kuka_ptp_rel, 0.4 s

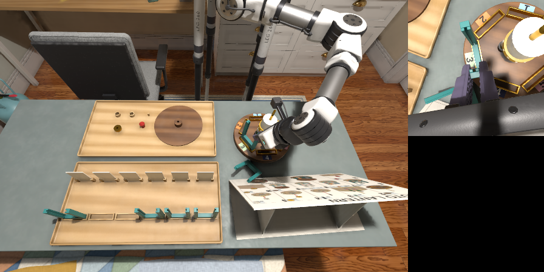R joints -80 90 95 99 65 98 112, 611 183 931, -35 -35 -87, -73 68 2, 11. Torso joints 679. Base. Camera 995 74 1509, -50 -10 -86, -24 97 2

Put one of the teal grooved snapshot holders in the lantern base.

PTP_REL {A1 0.01, A2 -0.39, A3 0.41, A4 -0.05, A5 0.47, A6 -0.31, A7 0.16}
GRIP(0.0)
